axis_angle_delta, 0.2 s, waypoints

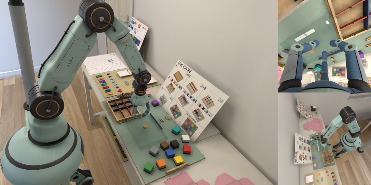R 397 17 95, 0 3 -100, 84 54 2, 34, tips 0 -25 147, 22 12 146, -21 12 147. Base. Camera 12 -705 836, 38 71 -59, 90 -44 4

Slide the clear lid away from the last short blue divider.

position: 1.1 -6.1 -1.5; rotation: -1.00 -0.01 -0.03 1.7; gripper: 3.3; thumb: 0.0 0.0 0.0; index: 0.1 0.0 0.1; middle: 0.0 0.0 0.0
base: 0.0 0.0 0.0
